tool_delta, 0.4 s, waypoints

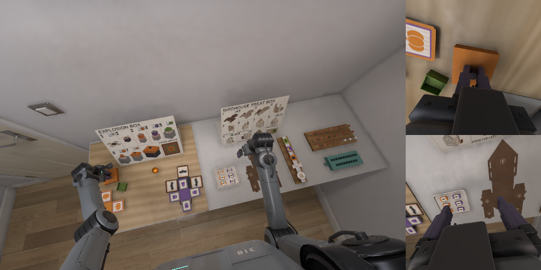R 247 787 198, 0 100 0, 98 0 20, 94. L -587 942 92, 0 100 0, -30 0 95, 16. Base. Camera 989, 0 93 36, 100 0 0

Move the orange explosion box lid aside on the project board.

L500500500500500500516 B500500500
